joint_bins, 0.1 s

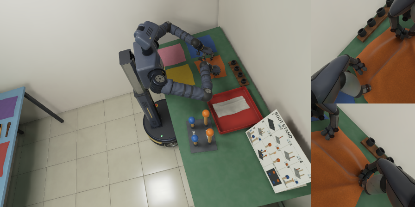R joints 67 21 -94 98 31 -69 77, 531 13 23, -1 1 -100, 98 22 -1, 0, tips 18 48 121, 23 61 125, 7 55 125, -10 43 56, -22 42 51. L joints 51 52 -72 110 35 -61 53, 526 192 31, -2 0 -100, -98 20 2, 36, tips 15 -23 125, 25 -75 126, 6 -72 126, -10 -41 61, -21 -40 56. Torso joints 697. Base. Camera 154 -1064 1489, -10 53 -84, 97 -15 -21

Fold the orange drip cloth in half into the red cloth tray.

129 128 129 130 129 126 128 0 128 128 128 128 128 128 128 128 128 128 128 128 128 128 128 128 129 129 129 129 127 128 161 128 130 127 128 128 128 128 126 128 128 128 129 128 128 128 128 128 128 128
